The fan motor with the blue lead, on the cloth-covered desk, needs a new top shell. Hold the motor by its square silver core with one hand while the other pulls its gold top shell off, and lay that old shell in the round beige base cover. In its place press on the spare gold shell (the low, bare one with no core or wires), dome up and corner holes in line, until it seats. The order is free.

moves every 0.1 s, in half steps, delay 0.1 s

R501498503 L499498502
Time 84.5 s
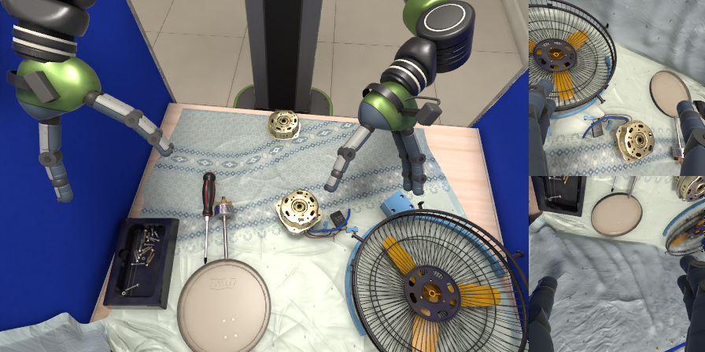C563 R442588299536574444590488541126t500425646i512574647m488574647e443567421 L535610302488565425405471490126t500575645i512426647m488426647e554573432

R504504505504510493500 L498502504498504499500
R512512511509524482500 L496506507496508498500
R522524518514540469500 L495510509494514499500
R530532525521554457500 L492514511494518499500
R534538529524566450500 L489516512491522500500
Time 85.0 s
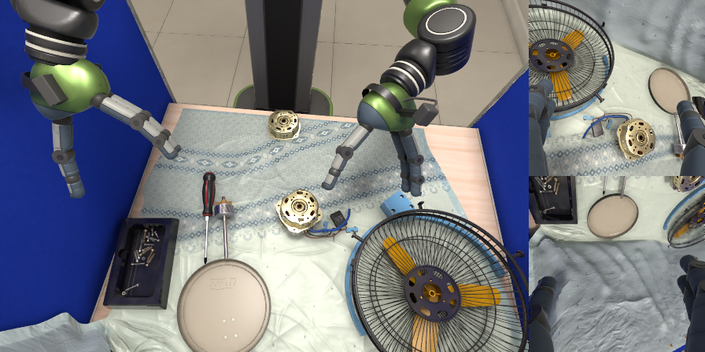C563 R444590301536573442593476527126t500425646i512574647m488574647e443567421 L535611303485563424404472496126t500575645i512426647m488426647e554573432

R536540530529572445500 L488518514489524499500
R539542532530574443500 L487520516488526498500
R540544530530574443500 L484522517488530498500
R539544532530574443500 L484524517488530498500
R538544531530574443500 L483524518488532498500
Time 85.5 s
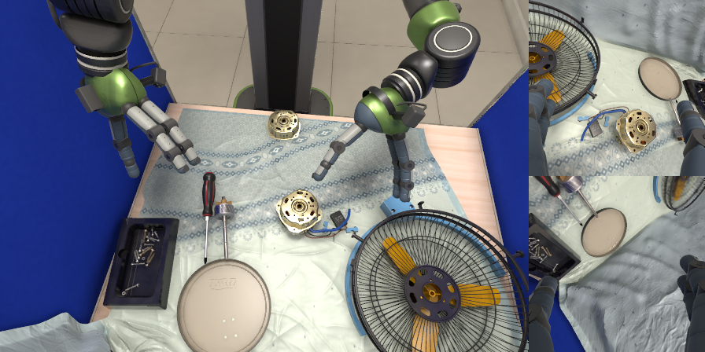C563 R452599306534571438576441473126t500425646i512574647m488574647e445567421 L532616305471557423405473515126t500575645i512426647m488426647e554572431

R538544531529574441500 L483524518488532498500
R538544531529574441500 L484524517488532498500
R539542532529574441500 L484524517488530496500
R539542532531574442500 L484524517488530496500
R539542532531574442500 L484524517488530496500
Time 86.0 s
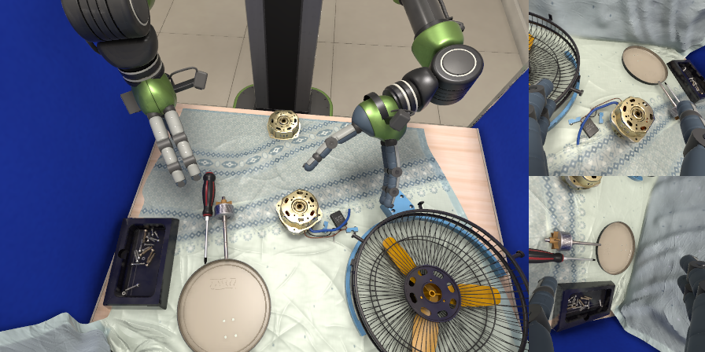C563 R460608312530570435521429432126t500425646i512574647m488574647e445568422 L528621309456551427410477538126t500575645i512426647m488426647e555572426

R538544531531574442500 L484524517488532498500
R538544531528574443500 L484524517488532498500
R538544531528574443500 L484524517488532498500
R539544532529574441500 L484522517488530496500
R539542532529576441500 L485520515490528497500
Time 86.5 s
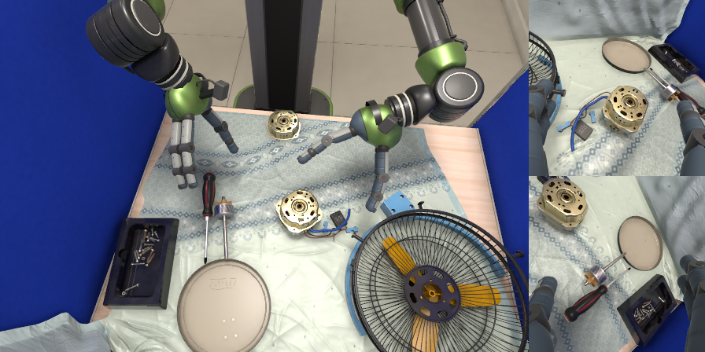C563 R469618318524573436455450426126t500425646i512574647m488574647e445569427 L524626312441546434421484559126t500575645i512426647m488426647e557571418

R538542531528574443500 L486518513490524497500
R536540530527570444500 L489518512492522498500
R531536528524562451500 L490514510492518498500
R526530523520552458500 L493512510494516499500
R518520517513536471500 L494506508496512500500
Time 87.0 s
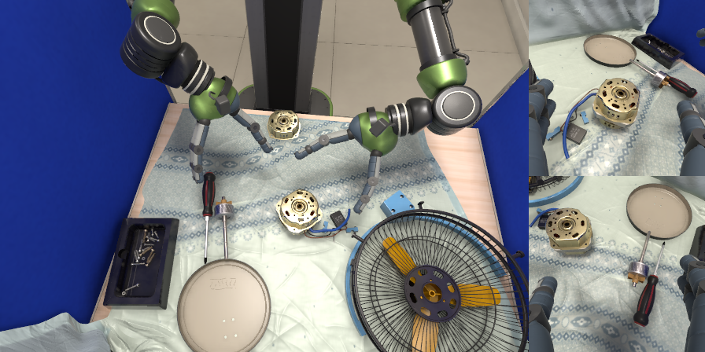C563 R476626324522576439411489455126t500425646i512574647m488574647e445571435 L522630314431543441432489572126t500575645i512426647m488426647e558569411

hold
hold
hold
R499500502500500500500
hold
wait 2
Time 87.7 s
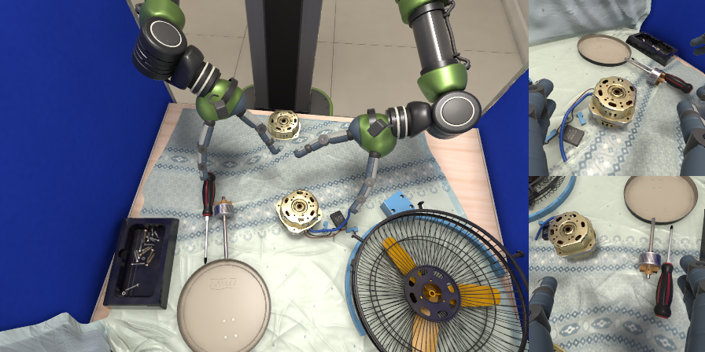C563 R478629325522577440406500466126t500425646i512574647m488574647e445572439 L521631315429542444435490575126t500575645i512426647m488426647e559568408

R499496502
hold
hold
R500498504
hold
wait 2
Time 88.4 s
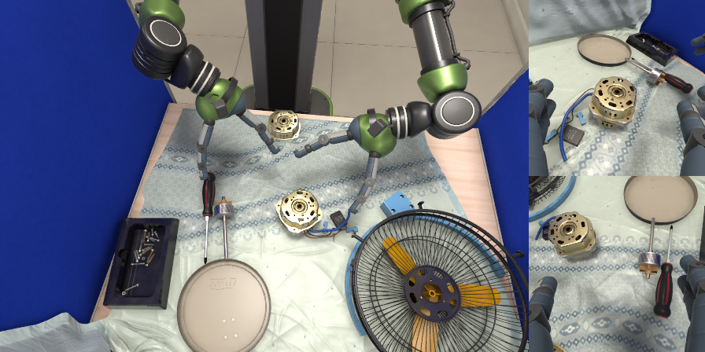C563 R478628325522577440406500466126t500425646i512574647m488574647e445572439 L521631315429542444435490575126t500575645i512426647m488426647e559568408

hold
R499498502
Re499506497 Le498508504
L499496502
R499498502e500518500 Le496522512
Re500524500 Le498528512
R499498502e500530500 Le496536516
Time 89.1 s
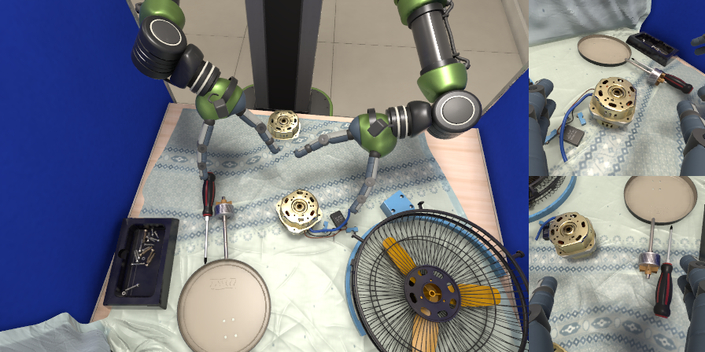C563 R478628325522577440406500466126t500425646i512574647m488574647e445573439 L521631315429542444435490575126t500575645i512426647m488426647e559570409

Re500534500 Le496538516
Re500536500 Le496542516
Re500542500 Le496546516
Re500546500 Le496550516
Re500548500 Le496554516
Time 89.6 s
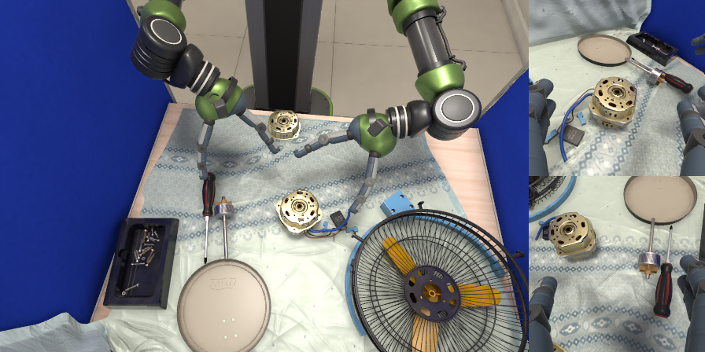C563 R478628325522577440406500466126t500425646i512574647m488574647e445580440 L521631315429542444435490575126t500575645i512426647m488426647e558578413

Re499552497 Le496556516
Re500554496 L499496502e497558514
Re500554496 Le498558512
Re501554494 Le499556511
Re500552491 Le498556508
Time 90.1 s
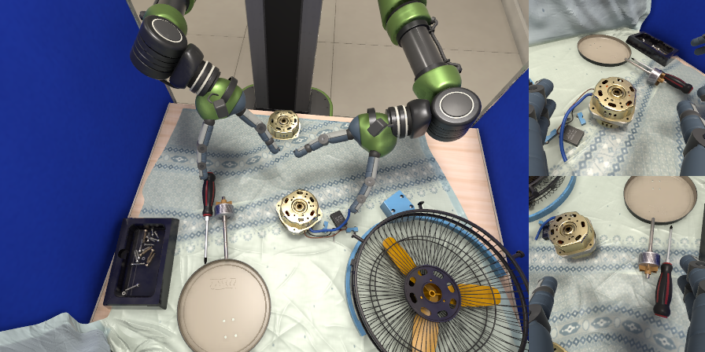C563 R478628325522577440406500466126t500425646i512574647m488574647e445591440 L521630315429542444435490575126t500575645i512426647m488426647e557589417

Re500552491 Le499556506
Re501552489 Le500556504
Re500552487 Le498556504
Re500552487 Le499556502
Re501552485 Le500554500
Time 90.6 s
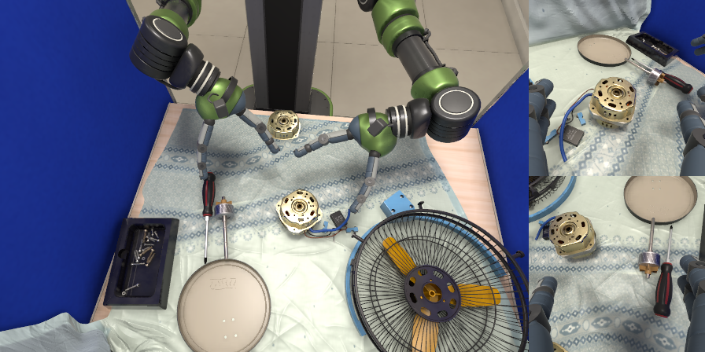C563 R478628326522577440406500466126t500425646i512574647m488574647e445602438 L521630315429542444435490575126t500575645i512426647m488426647e557601418

Re501552485 Le500554500
Re500552482 Le501554498
Re500552482 L499500502e500554496
Re501550480 Le500554496
Re501544480 Le501548494
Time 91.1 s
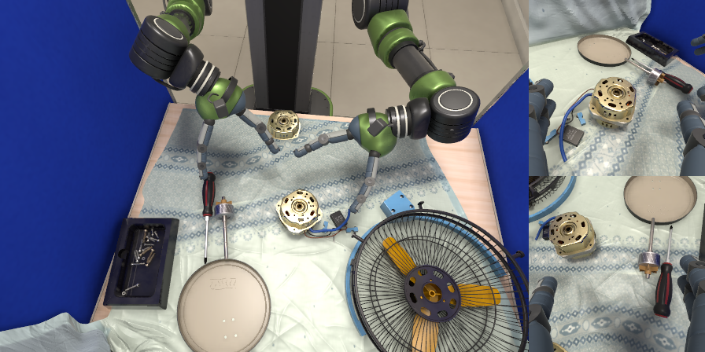C563 R478628325522577439406500466126t500425646i512574647m488574647e445613435 L521631315429542444435490575126t500575645i512426647m488426647e557613419

Re500538482 Le501540494
R501500503e500530487 Le501532494
Re499524488 Le501526494
L501500503
R499500502e500514491 Le500516496
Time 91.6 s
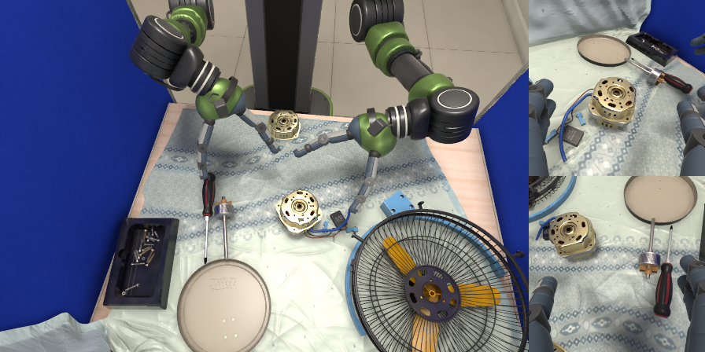C563 R478628326522577440406500466126t500425646i512574647m488574647e445621432 L521630315429542444435490575126t500575645i512426647m488426647e557621418

Re501510494
L499500502
hold
hold
R503502499500498500500t500505500i500495500m500495500 L493518496498504499500t500495500i500505500m500505500
R508502498t500512500i500488500m500488500 L486538493498506499500
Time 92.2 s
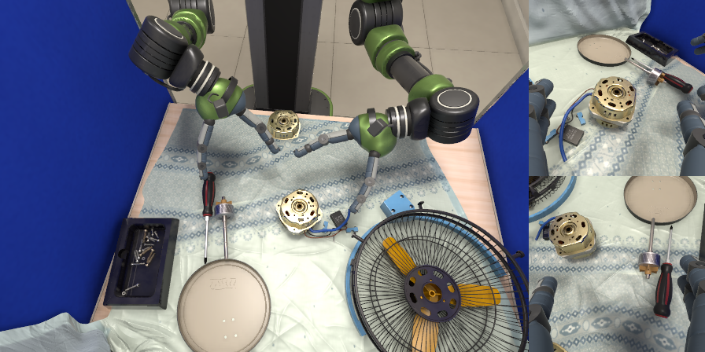C563 R478628325522577440406500466126t500425646i512574647m488574647e445623431 L521631315429542444435490575126t500575645i512426647m488426647e557623418

R512502495502496501500 L480554487499510502500t500495500i500505500m500505500
R517502493501496503500t500510499i500490499m500490499 L478560486499510502500t500496500i500504500m500504500
R520502492501494503500t500508501i500494501m500494501 L478560486499510502500t500495500i500505500m500505500
R524504490501494503500t500502500i500498500m500498500 L475558487500508500500t500496500i500504500m500504500
R526504489502492501500t500510501i500492501m500492501 L473554486500506500500t500496500i500504500m500504500
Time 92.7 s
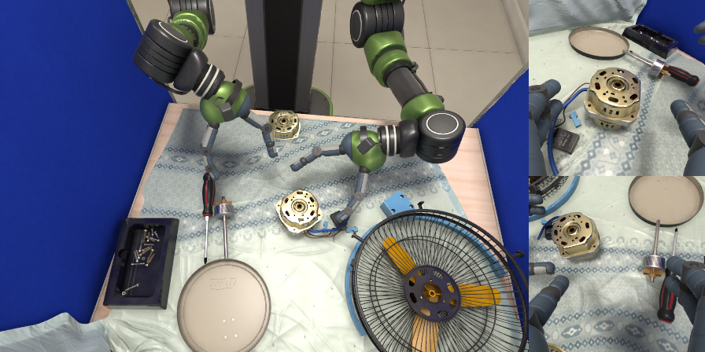C563 R481629324522577441407499464102t500440646i512559647m488559647e446622429 L517641313425541448439490579116t500567646i512434647m488434647e557622414

R530506486504492502500t500522500i500483501m500483501 L474548484t500496500i500504500m500504500
R533504484503490504500t500504500i500497500m500497500 L478538486t500496500i500504500m500504500
R537506481503488504500t500491499i500506499m500506499 L481530490t500496500i500504500m500504500
R543506480503488504500t500486499 L488518493t500496500i500504500m500504500
R546506477504488505500 Lt500496500i500504500m500504500
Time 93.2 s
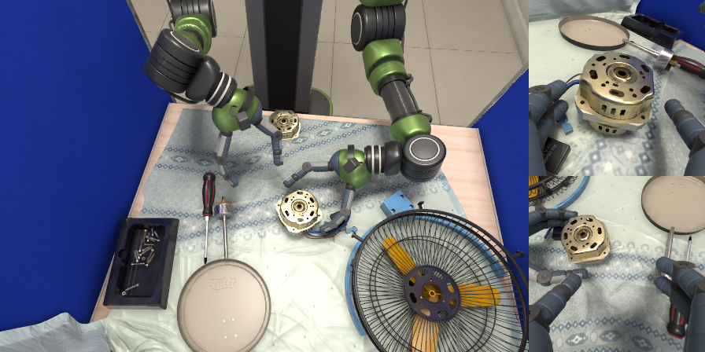C563 R487630321525579444409498458086t500449647i512552648m488552648e448620423 L513650310424541450442490581104t500561646i512440647m488440647e557621409

R551508477504486505500 L497502501t500496500i500505500m500504500
R552510475504486505500 Lt500496500i500505500m500504500
R550512474504486505500 Lt500496500i500505500m500504500
R548516473504486505500 Lt500496500i500505500m500504500
R541522474503490504500 Lt500496500i500506500m500505500
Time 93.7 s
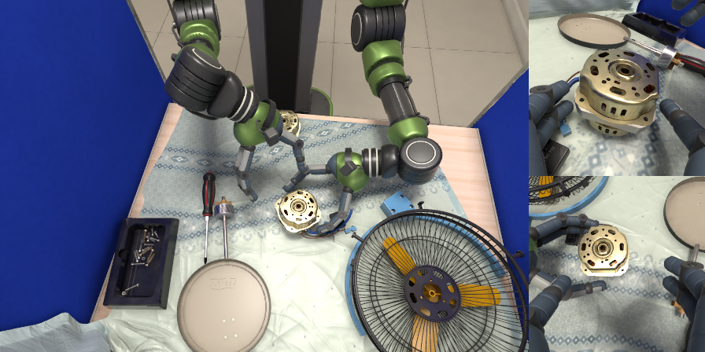C563 R497632315527581449414497449099t500441646i512557647m488557647e452617415 L512651309424541449441490580094t500555646i512443646m488446647e556621409

R534526475501492503500 Lt500496500m500505500
R525530479 Lt500496500i500506501m500505500
R517532482 Lt500496500i500506501m500505500
R513532484500498500500 Lt500496500i500506501m500505500
R510530485 Lt500496500m500505500
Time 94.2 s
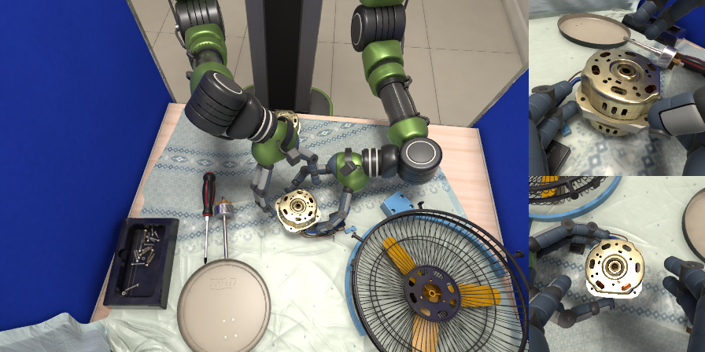C563 R504638310528583451417496445099t500441646i512557647m488557647e455614409 L512651309424541449441490580083t500549646i512446646m488453647e556621409

R508526489 Lt500501500i500505500m500505500
R505522491 Li500505500m500505500
R503514495 Lm500505500
Li500506500m500505500
Lm500505500
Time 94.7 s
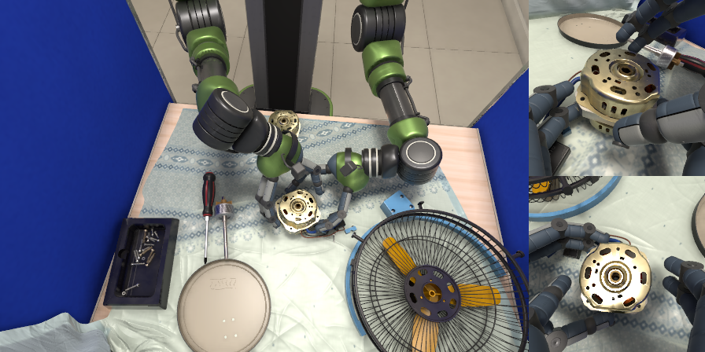C563 R506643307528583452417496444099t500441646i512557647m488557647e455613407 L512651309424541449441490580079t500550646i512447646m488460647e556621409

Lm500501500
Li500506501
Lt500501500m500499500
hold
Li500505500
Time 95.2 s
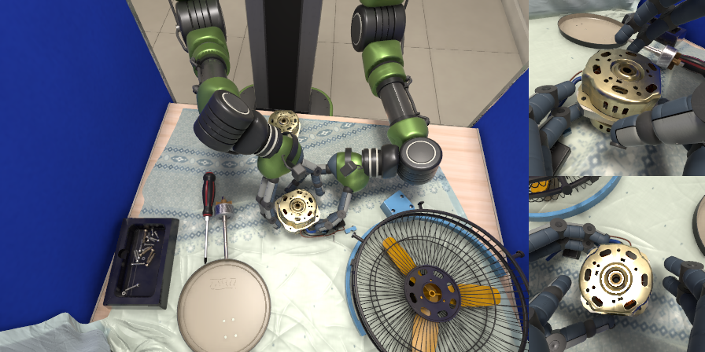C563 R506644307528583452417496444099t500441646i512557647m488557647e455613407 L512651309424541449441490580079t500551646i512449647m488461647e556621409

hold
Li500501500
Lt500490500i500508500m500508499
Lt500496500i500505500m500504500
Lt500501500m500500499
Li500506500m500499500
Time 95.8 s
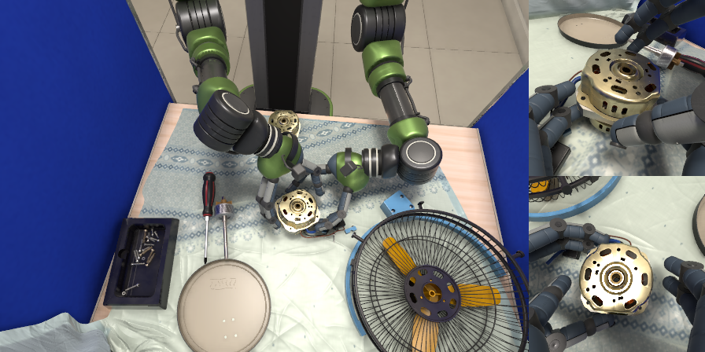C563 R506644307528583452417496444099t500441646i512557647m488557647e455613407 L512651309424541449441490580076t500548646i512449646m488462647e556621409

hold
hold
Li500506500
Lt500501500
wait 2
Li500506501
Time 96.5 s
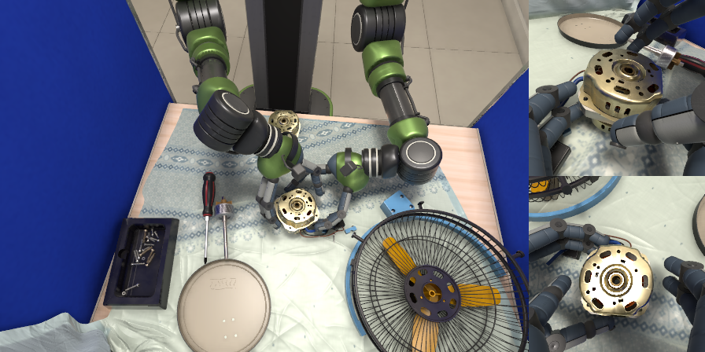C563 R506644307528583452417496444099t500441646i512557647m488557647e455613407 L512652309424541449441490580079t500552646i512450646m488461647e556621409

hold
Lt500487500i500512501m500510499
Lt500471496i500523498m500521496
Lt500459491i500534495m500530492
Lt500460490i500533494m500531492
Lt500460489i500534493m500532491
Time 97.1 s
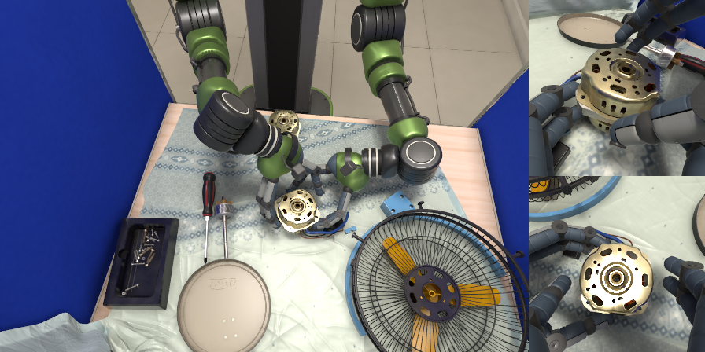C563 R506644307528583452417496444099t500441646i512557647m488557647e455613407 L512652309424541450441490580070t500546645i512454647m488464646e556621409

R499502502t500504500i500496500m500496500
R500506504
R502508505t500504500i500495500m500495500 Lt500461490
Rt500504500i500495500m500495500
Rt500504500i500495500m500495500
R499500502t500504500i500495500m500495500
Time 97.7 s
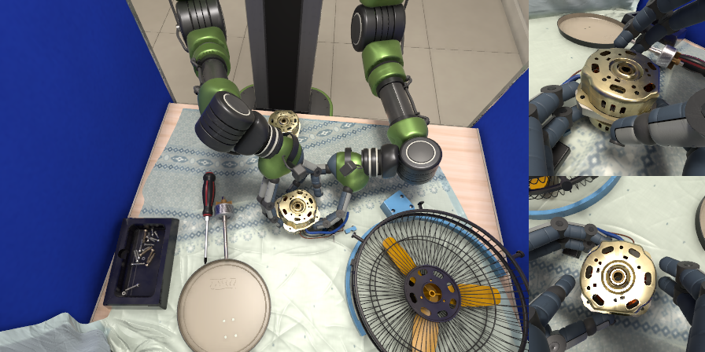C563 R507645308528583452417496444088t500446646i512552647m488552647e455613408 L512652309424541450441490580070t500546645i512454647m488464646e556621409

Rt500504500i500495500m500495500
Rt500505500i500495500m500495500
Rt500505500i500495500m500495500
Rt500505500i500500499m500495500
Rt500505500i500501500m500500499
Rt500501500i500499500m500499500
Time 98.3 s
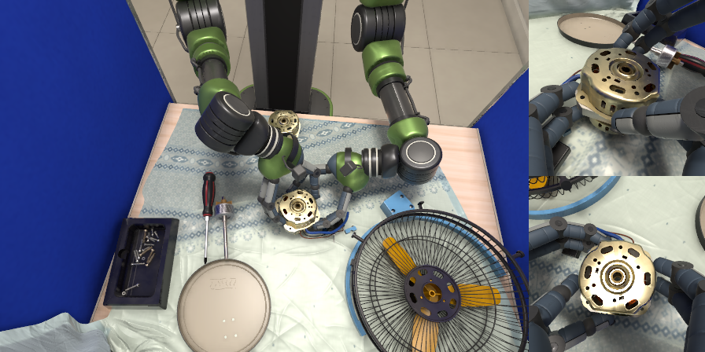C563 R507645307528583451417496444075t500453646i512546647m488545647e455613408 L512652309424541450441490580070t500546645i512454647m488464646e556621409

Rt500514499i500487500m500488500
Rt500529494i500475497m500475497
Rt500539489i500468495m500467494
hold
R497494501t500539489i500466494m500466493 L499500502
R494488499 L499504502
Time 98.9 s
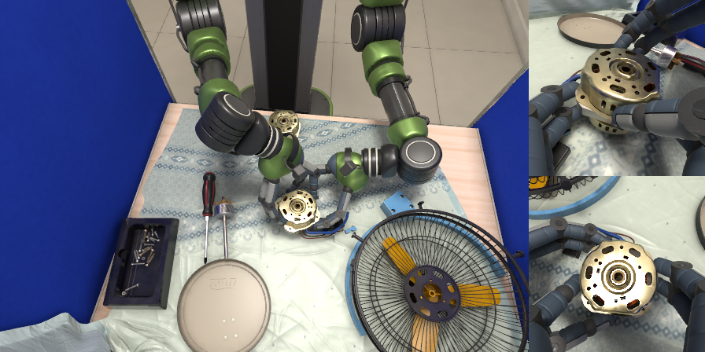C563 R507645307528583452417496444070t500457645i512545647m488544646e456613408 L512651309424541449441491580070t500546645i512454647m488464646e556621409

R492482498 L499508502
R489476494 L499512502
R489468494 L501514503
R491460495 L501514503
R495456497 L503514504
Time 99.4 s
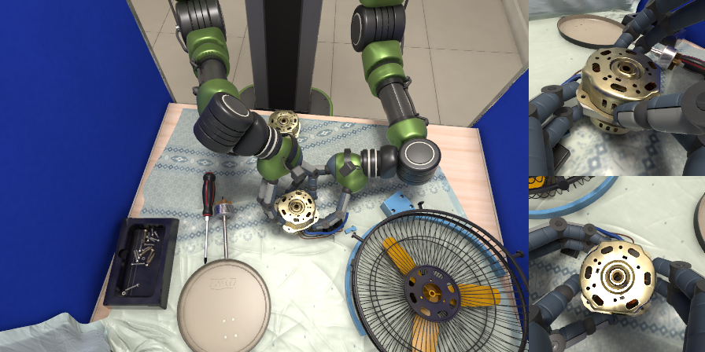C563 R506645307528583452417496444070t500456645i512544647m488543647e455613407 L511652309424540449442491581069t500546645i512455647m488465646e556621409

R496458498
R496460498 L504510505
L502504505
L503500504
hold
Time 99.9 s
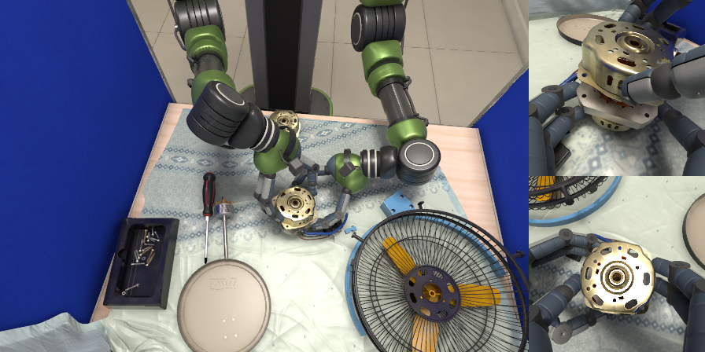C563 R505639307528583451417495444070t500456645i512543647m488543647e455612406 L512652309424540449442491581068t500546645i512455647m488467646e556620408

hold
hold
hold
hold
hold
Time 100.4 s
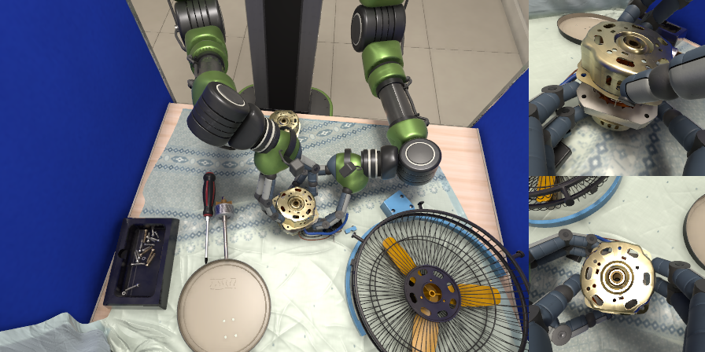C563 R505639306528583452417496444070t500456645i512543647m488543647e455612406 L512652309424541450442491581068t500546645i512455647m488467646e556621408

hold
R482496486 Lt500471495i500524497m500521495
R466494471500502500500 Lt500491500i500507500m500506499
R446494449500508500500 Lt500501500i500499500m500499500
R435496434500516500500 Lt500502500i500498500m500498500
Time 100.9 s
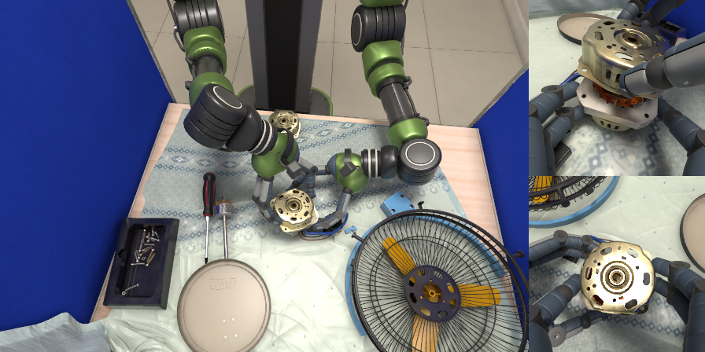C563 R503638305528583452417496444070t500456645i512543647m488543647e455611404 L512652309424541450442491581069t500546645i512454647m488467646e556621408

R436498428501528498500 Lt500503500i500497500m500497500
R440502430501538498500 L503496504t500503500i500496500m500495500
R447504433499544497500 L510488510t500512500i500489499m500480500
R451506435499548497500 L520478517t500509500i500492499
R454506437499548497500 L533466527498498499500t500504500i500496500
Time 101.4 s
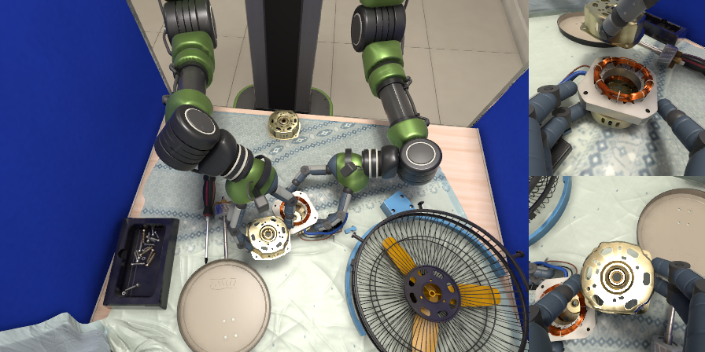C563 R491639290519583448408497461070t500456645i512543647m488543647e452607397 L512652309424541450441490580082t500553645i512449647m488459646e557621409

R454506437499548497500 L544458537498496499500m500494500
R454506437499548497500 L555452545500488496500
R452508436499548497500 L566448551499482493500
R452516436499548497500 L570446555500474491500
R451526435499544497500 L572446556499472488500
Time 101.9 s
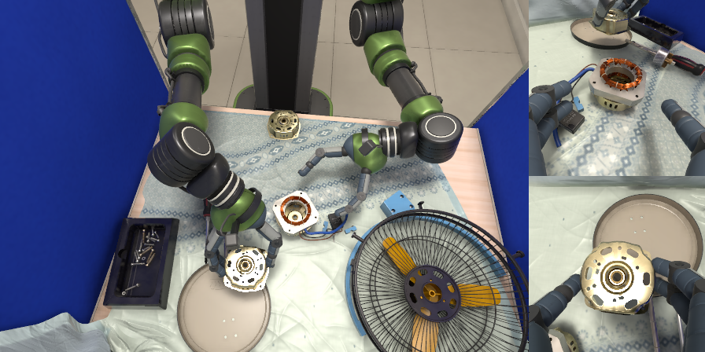C563 R481641276502583444400499495070t500456645i512543647m488543647e452603392 L522644316428542445437492577096t500557645i512445647m488444647e557623418

R457544445501534498500 L570448555499470488500
R464558456501522498500 L569452553499470488500
R475558471 L561458548498472490500
R483550482 L551464541500478491500
R489530492 L533476527498486495500
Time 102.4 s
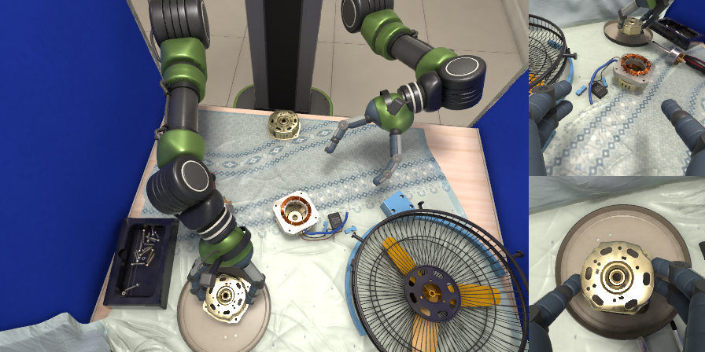C563 R472650265491584446402500517070t500456645i512543647m488543647e451596384 L537634327444547432422498562096t500557645i512445647m488444647e555625434

hold
hold
hold
L499498502
hold
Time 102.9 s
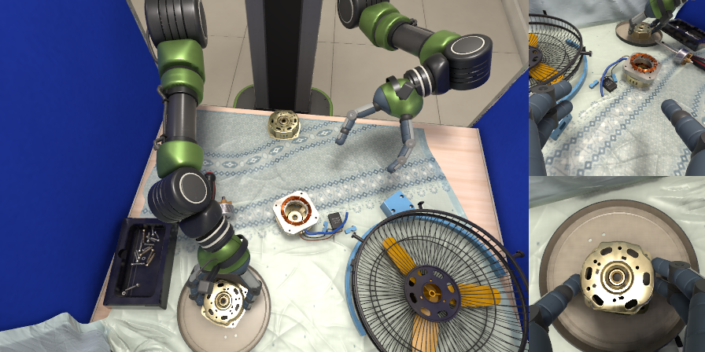C563 R471654264491583446402501518070t500456645i512543647m488543647e451594383 L542631330450548428418500557096t500557645i512445647m488444647e553625438

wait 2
Rt500531493i500475496m500475496
Rt500511499i500491500m500491500
R499498502t500499500i500501500m500501500
Rt500498500i500502500m500502500
Rt500497500i500503500m500503500
Rt500497500i500504500m500504500
Rt500488500i500512500m500511500
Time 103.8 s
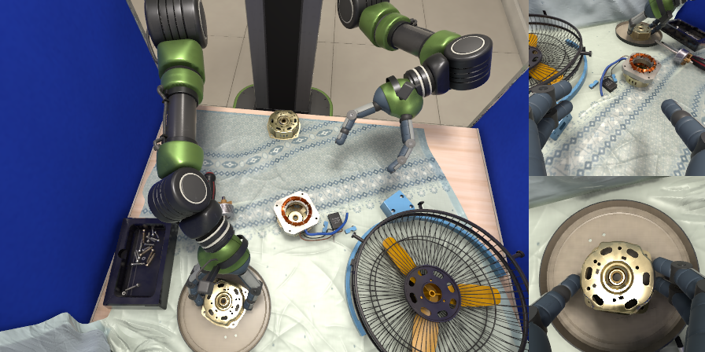C563 R471654264491583446402501518076t500453645i512546647m488546647e451594382 L542631330450548428418500557096t500557645i512445647m488444647e553625438

Rt500489500i500510499
Rt500492500
hold
R500494504
R502478513
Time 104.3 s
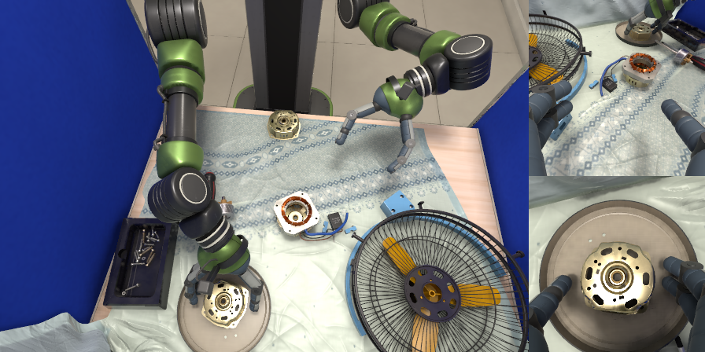C563 R471654264491583446402501518098t500442645i512557646m488557647e451594382 L542631330450548428418500557096t500557645i512445647m488444647e553625438

R504456522
R507434542500502500500
R508418561500504500500
R511422585503510499500
R514432605505514498500
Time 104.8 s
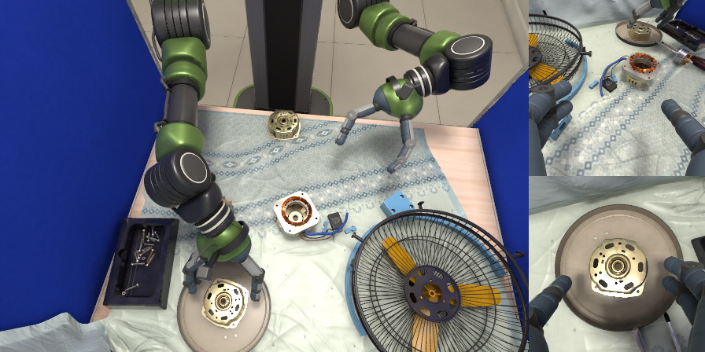C563 R472645269490583446402501519098t500442645i512557646m488557647e451600389 L542631330450548428418500557096t500557645i512445647m488444647e553625438

R518448620507520499500
R520458628509522500500
R523468632510524498500
R525472633510524498500
R527480632510524498500
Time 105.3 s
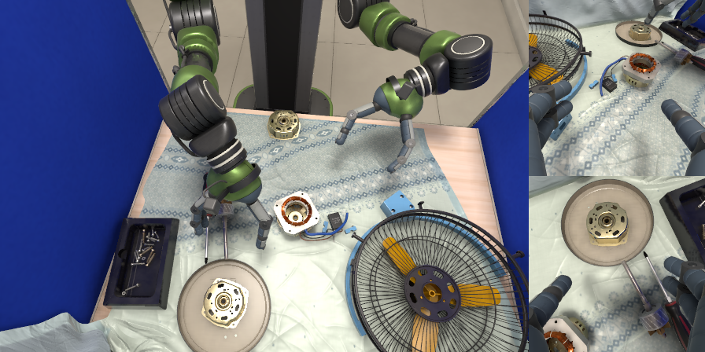C563 R476634293484586451405500531098t500442645i512557646m488557647e453613407 L542631330450548428418500557096t500557645i512445647m488444647e553625437

R532484632510524498500
R536492632510524498500
R542500631510522498500
R545506628510522498500
R549512626509520500500
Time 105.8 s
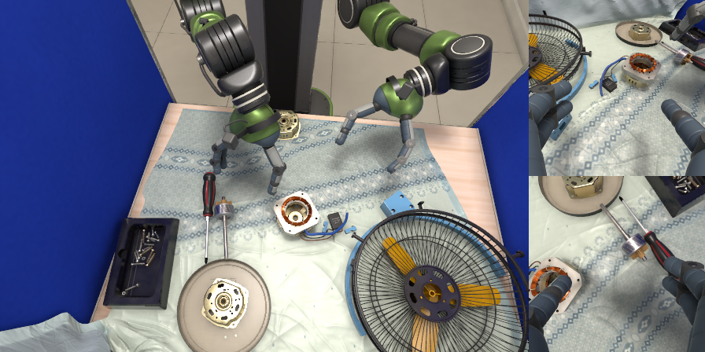C563 R483631320478589460411499546098t500442645i512557646m488557647e454620424 L542631330450548428418500557096t500557645i512445647m488444647e553625437

R552516625509520500500
R554520624507518499500
R553526623507518499500
R550532619507516499500
R543546611505512498500
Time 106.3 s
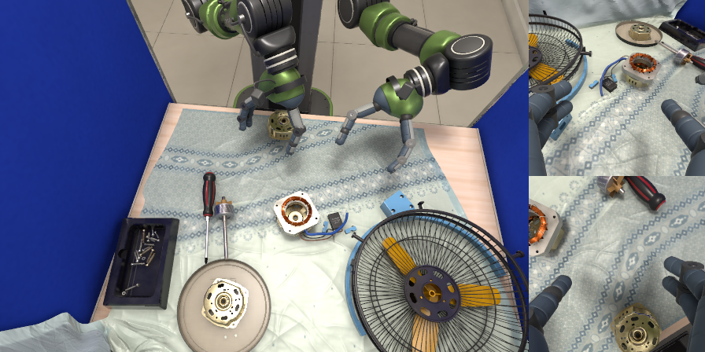C563 R494635346473591468419497558098t500442645i512557646m488557647e453624438 L542631330450548428418500557096t500557645i512445647m488444647e554625437

R535556600504508497500
R526560584503504499500
R518552564
R511534540
R505518521
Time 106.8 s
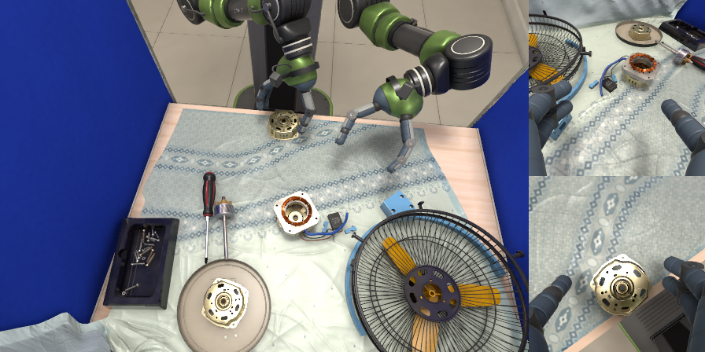C563 R501645365472592472422496563098t500442645i512557646m488557647e447625450 L542631330450548428418500557096t500557645i512445647m488444647e554625437

hold
hold
hold
R499514502t500505500i500495500m500497500
R498530504i500494500m500496500
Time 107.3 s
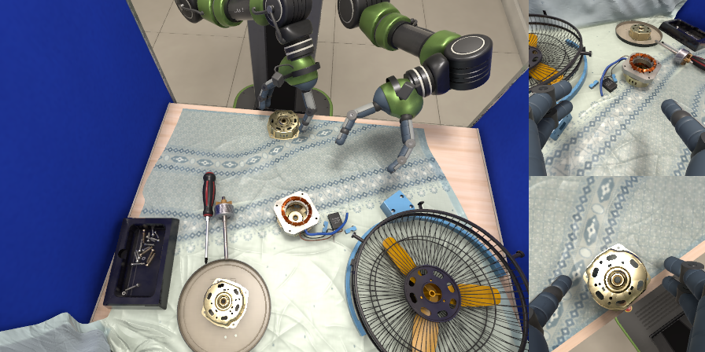C563 R502648368472592472422495563098t500442645i512557646m488557647e445625451 L542631330450548428418500557096t500557645i512445647m488444647e554625437

R498538504t500505500i500494500m500496500
R498534504t500505500i500494500m500496500
R499524502t500506500i500494500m500496500
R501516503t500506500i500494500m500496500
Rt500505500i500494500m500495500
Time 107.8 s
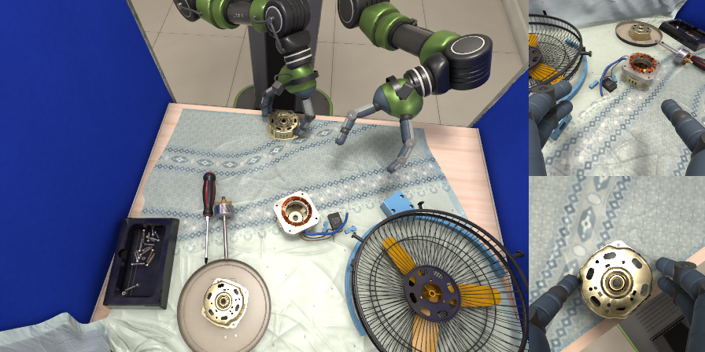C563 R502654368472592472422495563082t500450645i512548646m488551647e444625453 L542631330450548428418500557096t500557645i512445647m488444647e554625437

Rt500505500i500494500m500495500
Rt500505500i500494500m500495500
Rt500501500i500499500m500495500
Rm500495500
Rm500495500
Rt500501500m500500499
Rt500516498i500488499m500490499
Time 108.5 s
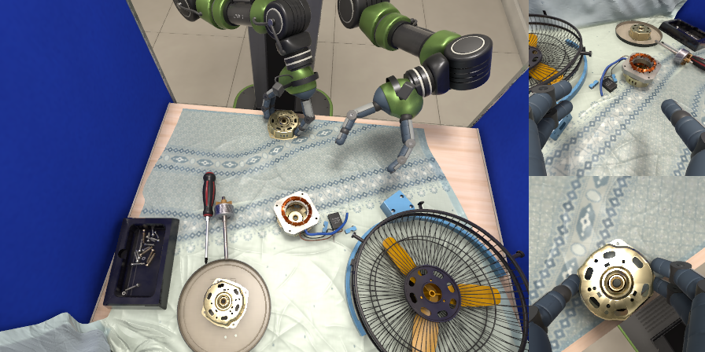C563 R502655368472592472422495563073t500454645i512544646m488543647e444625453 L542631330450548428418500557096t500557645i512445647m488444647e554625437

Rt500531494i500477497m500479497
R498496499t500540488i500469494m500469494
R499480497t500538489i500468494
R500458491t500539489i500466493m500466493
R501430480500498500500t500538489
R502412467500496500500
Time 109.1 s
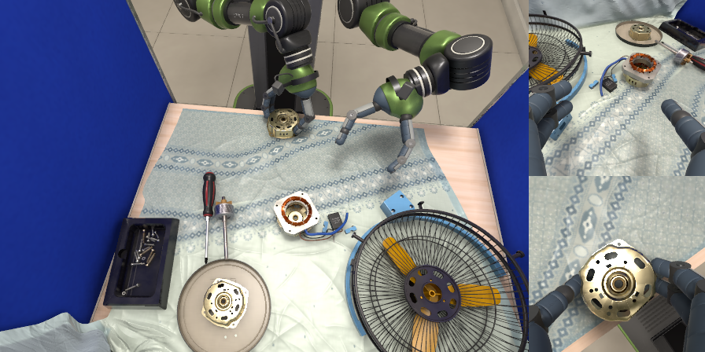C563 R502653367472592472422495563067t500458644i512543646m488543646e445625452 L542631330450548428418500557096t500557645i512445647m488444647e554625437

R505414439500488500500
R507430411500480500500
R508454387500472500500
R508472373498468499500
R509484369498466499500
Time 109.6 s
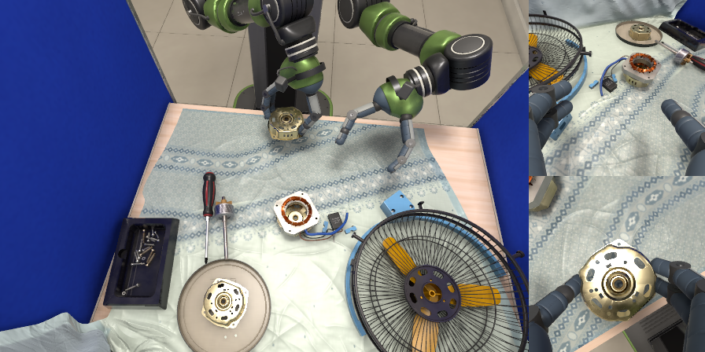C563 R503638353475592470416495555067t500458644i512543646m488543646e454624440 L542631330450548428418500557096t500557645i512445647m488444647e554625437

R509488369498464499500
R509488369498464499500
R509490369498466499500
R508498373498470499500
R508508382498476499500
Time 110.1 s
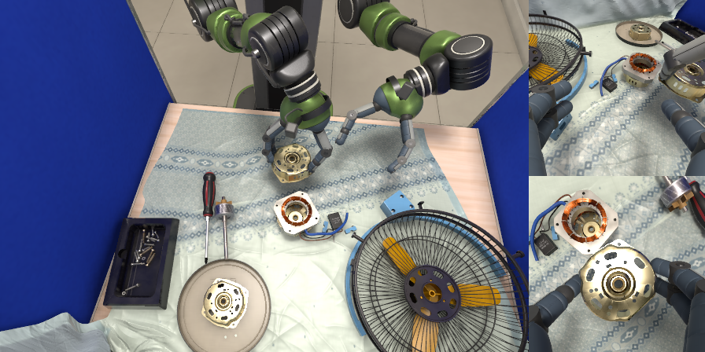C563 R505635326483592465405495532067t500458644i512543646m488543646e461618421 L542631330450548428418500557096t500557645i512445647m488444647e554625437

R506518404
R505522426
R503518456
hold
hold
